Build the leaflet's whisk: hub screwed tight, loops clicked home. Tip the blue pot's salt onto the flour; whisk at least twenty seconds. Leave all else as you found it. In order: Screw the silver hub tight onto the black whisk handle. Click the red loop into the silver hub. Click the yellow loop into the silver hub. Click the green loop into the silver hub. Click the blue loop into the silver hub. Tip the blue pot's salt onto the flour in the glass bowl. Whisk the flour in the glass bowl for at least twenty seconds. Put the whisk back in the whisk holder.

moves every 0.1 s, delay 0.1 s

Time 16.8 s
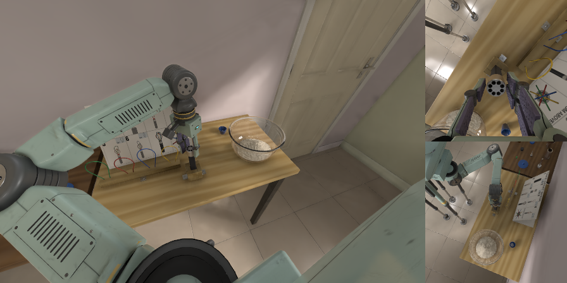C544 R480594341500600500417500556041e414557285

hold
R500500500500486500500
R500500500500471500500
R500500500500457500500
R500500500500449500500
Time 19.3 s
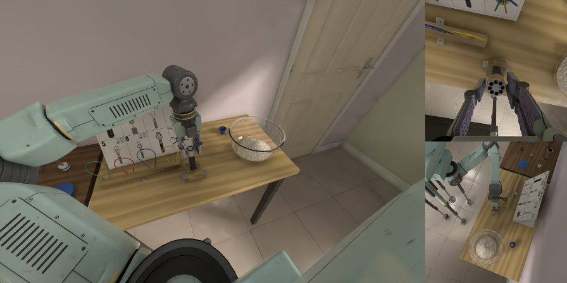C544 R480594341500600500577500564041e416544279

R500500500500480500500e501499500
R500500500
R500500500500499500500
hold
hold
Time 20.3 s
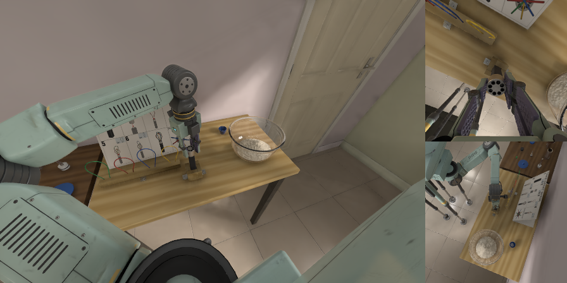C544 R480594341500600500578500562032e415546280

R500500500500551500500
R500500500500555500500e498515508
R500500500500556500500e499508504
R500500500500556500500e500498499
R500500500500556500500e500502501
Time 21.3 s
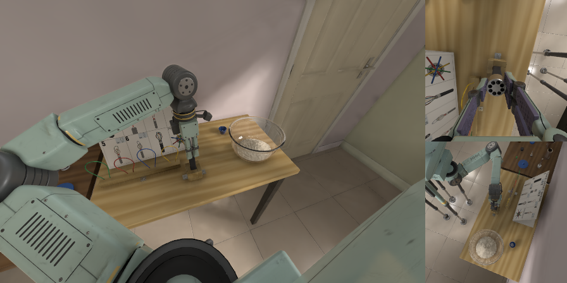C544 R480594341500600501523501403032e414552282

R500500500499557500500e500501501
R500500500499556500500e500501501
R500500499500556500500e501497499
R500500499500555500500e500499499
R500500500500556500500e500500500
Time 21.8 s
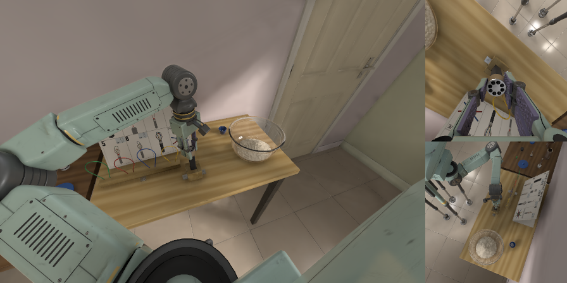C544 R480594341500600501428501430032e414552282

R500500500499557501500e500501502
R500500500500557501500e501500502
R500500500500556500500e500503502
R499500500500555500500
R500500500500547501500
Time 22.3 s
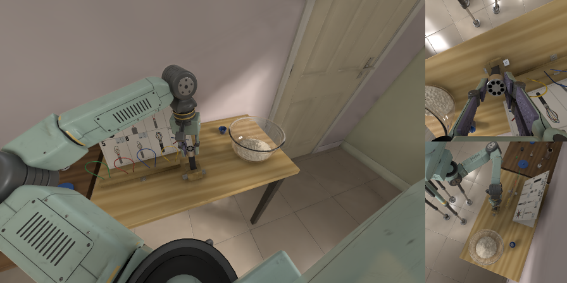C544 R480594341501600500404501527032e414555284

R500500500500536501510e500504503
R500500500500520500509
hold
hold
hold
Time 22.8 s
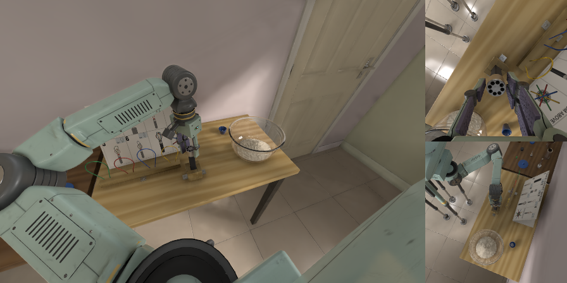C544 R480594341500600500418501557041e414556285

hold
R500500500500486500500
R500500500500471500500
R500500499500457500500e502479490
R500500500500447500500
R500500500500444500500
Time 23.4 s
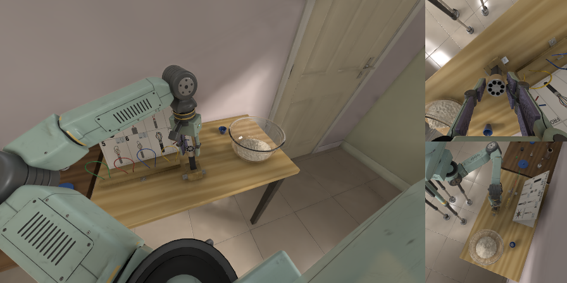C544 R480595341500600500401500514041e414549281

R500500500500443500500e504483492
R500500500500443500500e503490495
R499500500500443500500e500500499
R499500500500443500500e500499499
R500500500500442500500e499501500
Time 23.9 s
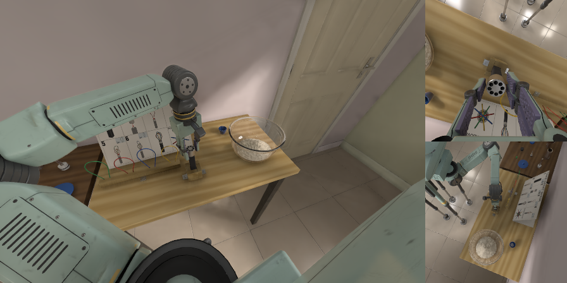C544 R480594341500600500439500421041e416544279

R500500500500444500500e500500500
R500500500500443500500e500500500
R500500500500443500500e499503501
R500500500500444500500e500498499
R500500500500443500500e500500500
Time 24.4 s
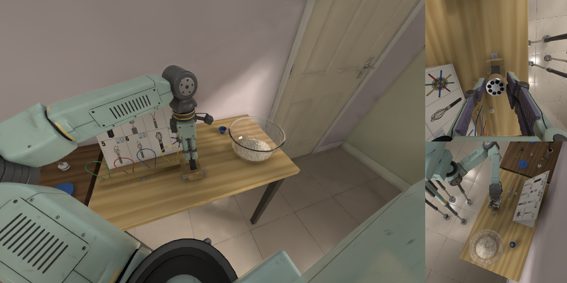C544 R480595341500600500538500407041e415544279

R500499500500442500500e501499500
R500500500500442500500e500500500
R500500500500442500500e500500500
R500500500500444500500e501498499
R500500500500443500500e500502501
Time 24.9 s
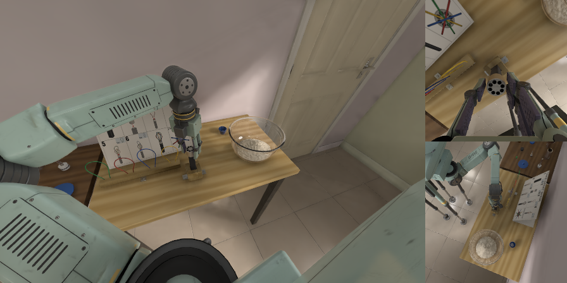C544 R480595341500600500599500488041e416543278

R500500500500443500500e501498500
R500500500500445500500e500501501
R500500500500453500500e501499500
R500500500500462500460e499507504
R500500500500478500500
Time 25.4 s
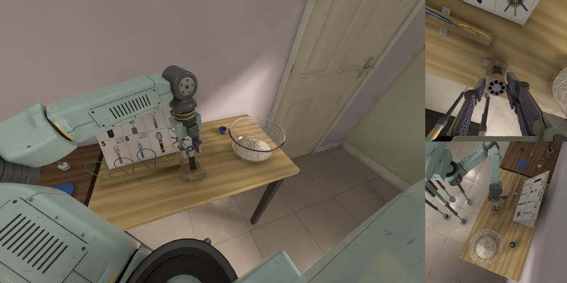C544 R480594341500600500567500574041e415544279

hold
hold
R500500500
hold
hold
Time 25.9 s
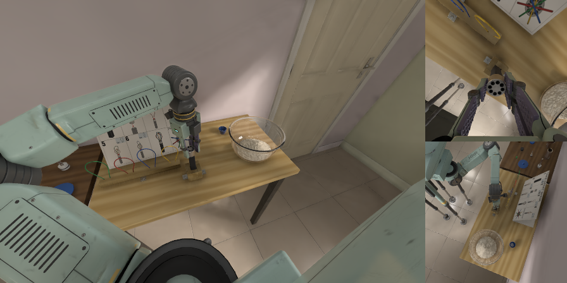C544 R480594341500600500558500582032e415545279

hold
R500500500500514500500e498509504
R500500500500530500500
R500500500500544501500
R500500500500552501500e498513507
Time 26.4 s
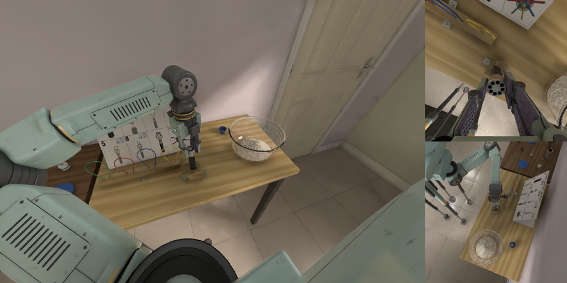C544 R480594341500600500579500562032e414550282

R500500500500555500500e499508504
R500500500500557500500e500502501
R500500500500558500500e500502501
R500500500500557500500e500497498
R500500500500557500500e500502501
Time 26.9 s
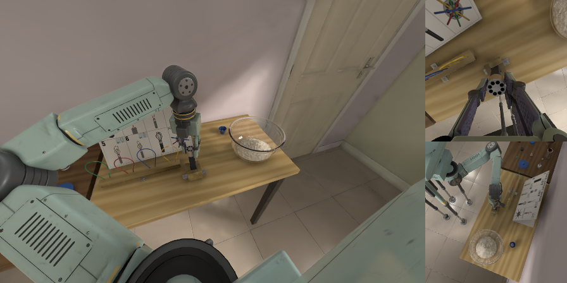C544 R480594341500600500594500465032e414552282

R500500500500558500500e500500500
R500500500500558500500e500501501
R500500500500558500500e500497499
R500500500500558500500e500498499
R500500500500557500500e500499499
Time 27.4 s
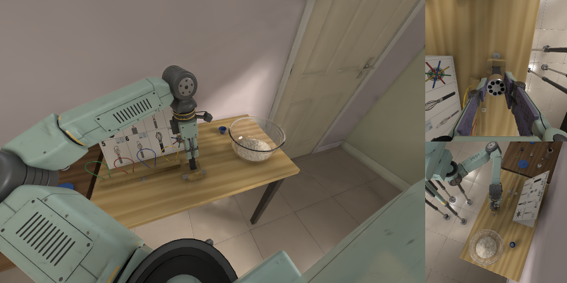C544 R480595341500600500516500401032e414552283

R500500500500558500500e500501500
R500500500500558500500e499502500
R500500500500558500500e500498499
R500500500500558500500e499502500
R500500500500557500500e499500499
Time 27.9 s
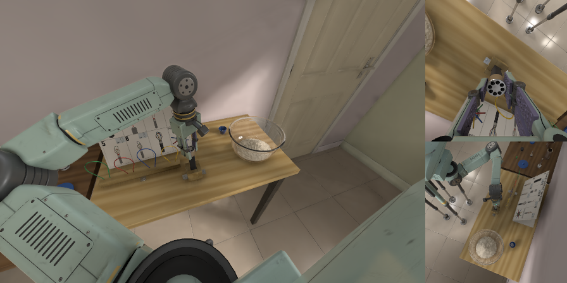C544 R480595341500600500422500438032e414552283

R500500500500557500500e499503501
R500500499500557500500e500497498
R500500500500555500500e499503501
R500500500500548500500
R500500500500537500510
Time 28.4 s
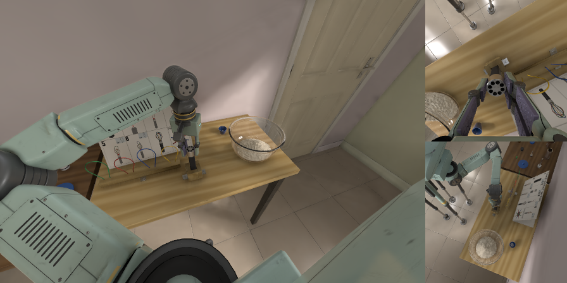C544 R480595341500600500406500534032e414554284

R500500500500522500509
R500500500500508500500
hold
hold
hold
